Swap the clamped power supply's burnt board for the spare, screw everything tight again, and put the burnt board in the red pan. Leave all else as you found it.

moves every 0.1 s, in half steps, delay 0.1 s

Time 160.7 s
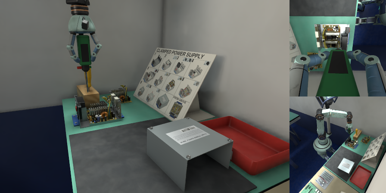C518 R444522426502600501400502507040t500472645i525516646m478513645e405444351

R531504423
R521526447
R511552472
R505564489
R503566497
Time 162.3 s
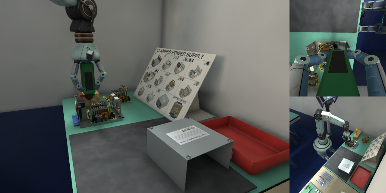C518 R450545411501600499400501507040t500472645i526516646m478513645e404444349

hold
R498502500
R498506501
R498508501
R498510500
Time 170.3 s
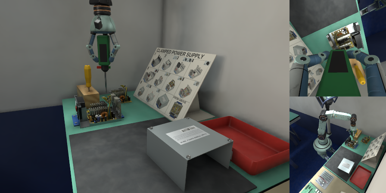C518 R460522431501600498414502551040t500472645i526516646m478513645e412448361

R453500552501572502500
R450498554500574500500
R451498552500574500500
R453498550500570502500
R459506544500560502500
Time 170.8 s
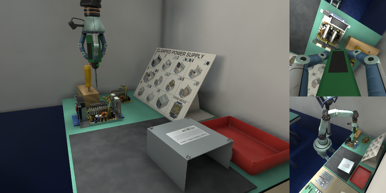C518 R447522446500600498468502595040t500472645i526516646m478513645e412450368

R469516534500546500500
R482532523502524500500
R491540512502508500500
R493532511
R490514514
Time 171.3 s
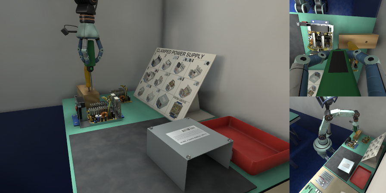C518 R440529454499600498502502600040t500472645i526516646m478513645e412452374

R490502516
R492498515
R493498513
R493500513
R492498515
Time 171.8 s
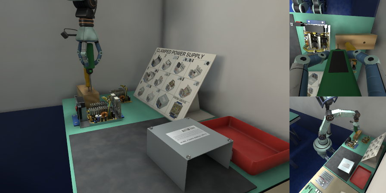C518 R438531458499600498502502600040t500472645i526516646m478513645e412454377

R493498511
R496498507
hold
R497500503
hold
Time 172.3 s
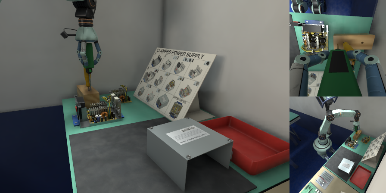C518 R436530460499600498502502600040t500471645i526516646m478513645e412455379

R500500502
R507498489
R514490475
R515470471
R514456477500494502500
R517462488500474500500
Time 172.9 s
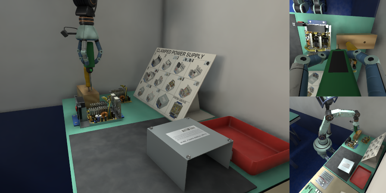C518 R439528456499600499502501600040t500472645i526516646m478513645e412453375

R522476493500452500500
R525488491500434500500
R527496492502424500500
R528498494500424498500
R528498494500424498500
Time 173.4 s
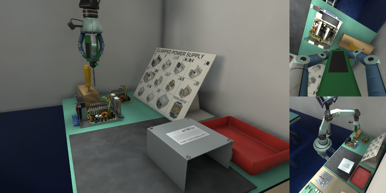C518 R445522453499600499455501589040t500472645i526516646m478513645e413452373

R529498492500422500500
R529498492500422500500
R528498494500422498500
R526504494500428498500
R520524494498446500500
